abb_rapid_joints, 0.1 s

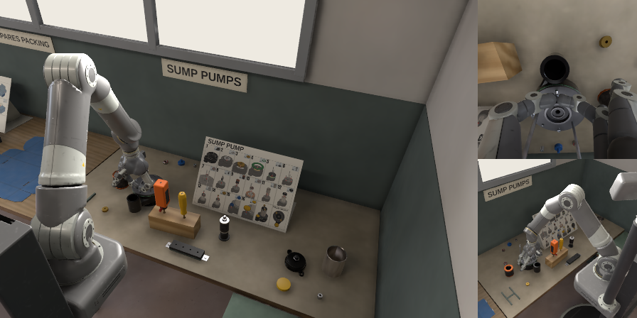R joints -24 35 -5 114 -5 34 -77, 535 165 97, 4 -1 -100, 9 100 0, 1, tips 0 -15 158, 30 106 172, 0 10 161, -30 95 177. Torso joints 787. Base. Camera -296 -571 1029, 76 28 -59, 37 -93 4
MoveAbsJ [-23.7,34.9,-4.9,113.6,-5.2,34.4,-77.1], vmax, fine, tool0;
g_MoveTo 1.0;
Set_thumb [0.0,-14.6,158.4];
Set_index [30.3,106.2,171.5];
Set_middle [0.0,9.7,160.6];
Set_ring [-30.3,94.9,176.5];
Set_torso [786.7];
Set_base [0.0,0.0,0.0];

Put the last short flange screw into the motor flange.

MoveAbsJ [-23.7,35.4,-4.8,113.7,-5.0,33.6,-76.8], vmax, fine, tool0;
g_MoveTo 0.0;
Set_thumb [0.0,-10.6,156.4];
Set_index [30.3,107.6,170.8];
Set_middle [0.0,2.5,156.8];
Set_ring [-30.3,95.4,175.8];
